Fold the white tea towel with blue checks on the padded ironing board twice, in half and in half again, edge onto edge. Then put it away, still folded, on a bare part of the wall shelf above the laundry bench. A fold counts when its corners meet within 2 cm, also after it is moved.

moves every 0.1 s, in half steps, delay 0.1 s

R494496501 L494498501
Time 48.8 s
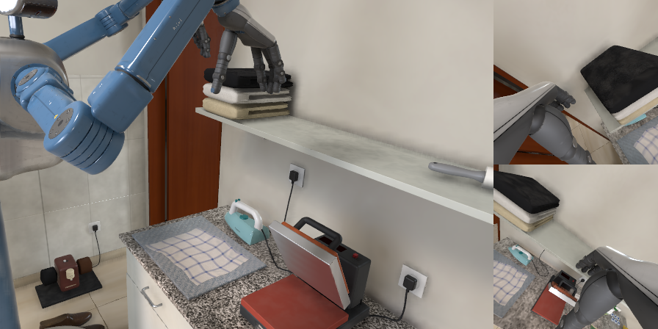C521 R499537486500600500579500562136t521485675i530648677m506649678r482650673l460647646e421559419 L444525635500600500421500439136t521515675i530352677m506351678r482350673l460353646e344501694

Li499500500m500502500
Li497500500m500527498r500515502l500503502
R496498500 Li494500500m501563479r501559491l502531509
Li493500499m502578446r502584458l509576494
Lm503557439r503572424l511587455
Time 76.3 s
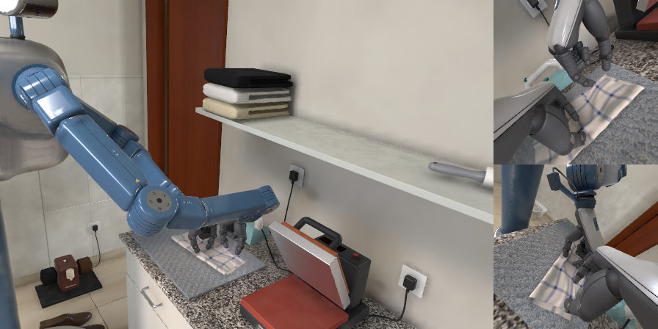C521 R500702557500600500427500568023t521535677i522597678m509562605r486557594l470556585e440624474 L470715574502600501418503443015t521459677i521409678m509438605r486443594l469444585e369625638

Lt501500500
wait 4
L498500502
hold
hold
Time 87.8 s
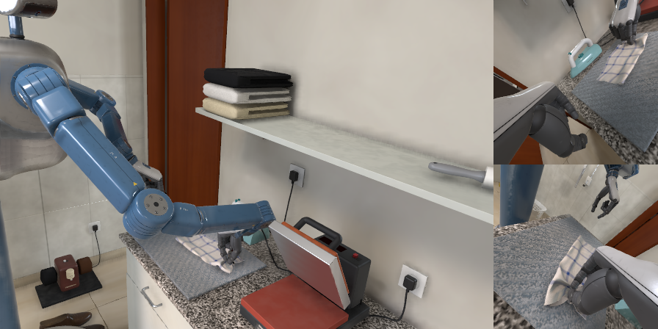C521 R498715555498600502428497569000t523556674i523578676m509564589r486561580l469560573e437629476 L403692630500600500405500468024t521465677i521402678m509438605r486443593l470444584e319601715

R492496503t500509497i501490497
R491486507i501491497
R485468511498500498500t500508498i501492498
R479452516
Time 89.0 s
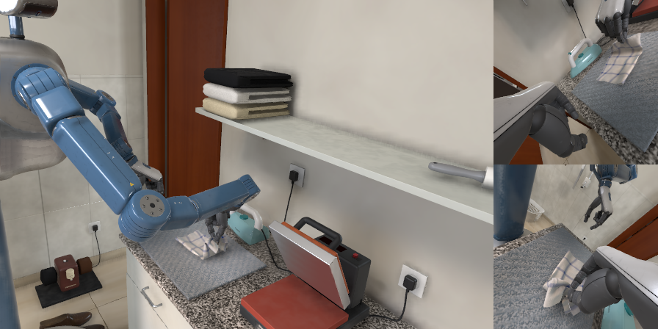C521 R482698571500600500428500569000t522556675i523577676m509564589r486561580l469560573e436628471 L403692630500600500405500468024t521465677i521402678m509438605r486443593l470444584e319601715

R444518551
R448524547
R448534547
R451538542
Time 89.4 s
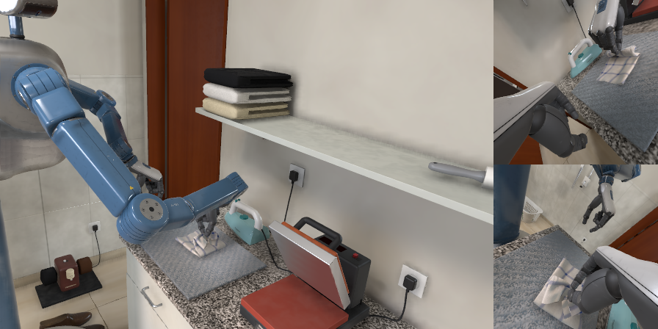C521 R471701581500600500428500569000t522556675i523577676m509564589r486561580l469560573e433633476 L403692630500600500405500468024t521465677i521402678m509438605r486443593l470444584e319601715

R459536538
R468532529
R476522520
R485514511
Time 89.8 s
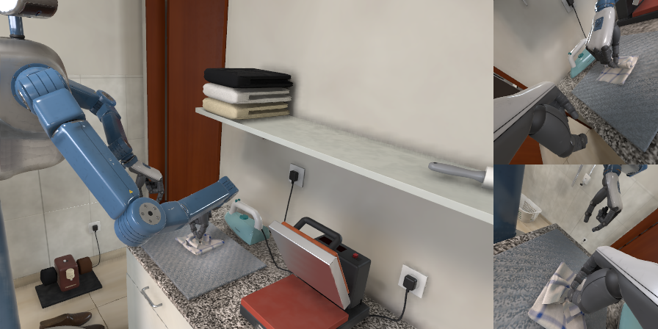C521 R462710590499600500428500569000t522556675i523577676m509564589r486561580l469560573e430639481 L403692630500600500405500468024t521465677i521402678m509438605r486443593l470444584e319601715

R490506505
hold
R496498500
hold
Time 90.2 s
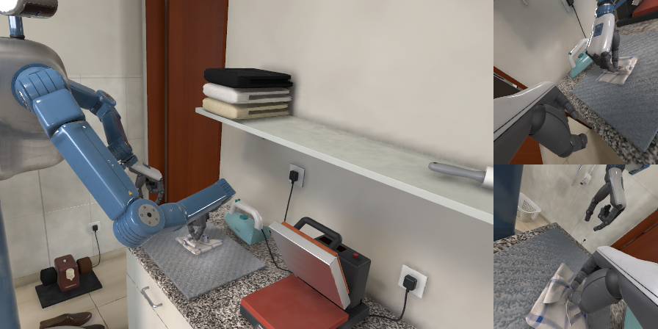C521 R461712591499600500428500569000t522556675i523577676m509564589r486561580l469560573e429639481 L403692630500600500405500468024t521465677i521402678m509438605r486443593l470444584e319601715

R498496500
R502494496
R505492494
R505494492
R505498492
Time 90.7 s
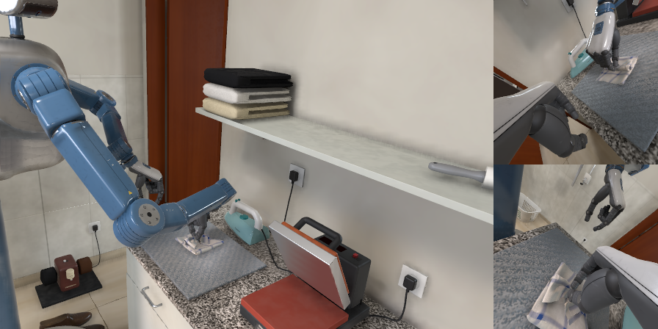C521 R462711590500600500428499569000t522556675i523577676m509564589r486561580l469560573e430639481 L403692630500600500405500468024t521465677i521402678m509438605r486443593l470444584e319601715

R503502494
Rt500508498
R498500500t500503499i501497499m500500503r500499502l501499502
Rt499493501i499507501m500499506r500497509l502496505
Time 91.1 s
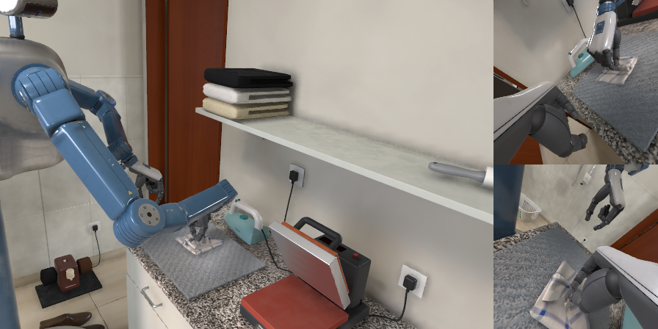C521 R463711589499600500428499569000t522556675i523577676m509564589r486561580l469560573e430639480 L403692630500600500405500468024t521465677i521402678m509438605r486443593l470444584e319601715

Rt499486502i498513502m500496512r500498507l501497506
Rt499486502i498514502m499498512r500498510l501498509
Ri499508501l500499507
Rt500497500m499500503r500498504
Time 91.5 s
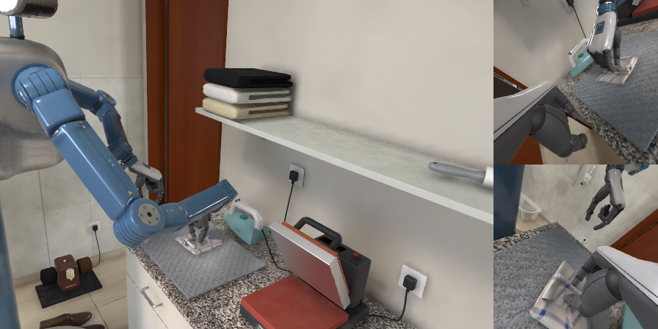C521 R463712589499600500428499569011t521543677i522590678m509561602r486557590l470556581e430639480 L403692630500600500405500468024t521465677i521402678m509438605r486443593l470444584e319601715

Rm500501502r500500502
hold
R494490502t500499500
R491482507i499501500m500500501
R489474509
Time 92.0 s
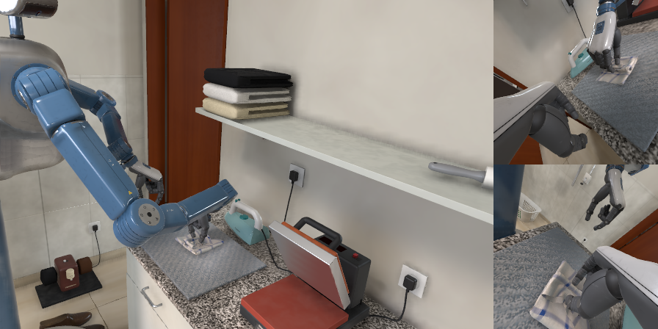C521 R463711589499600500428499569013t521542676i522591678m509562605r486557593l470555584e430639480 L403692630500600500405500468024t521465677i521402678m509438605r486443593l470444584e319601715

R487472509
R487468509
R489468509
R489468511
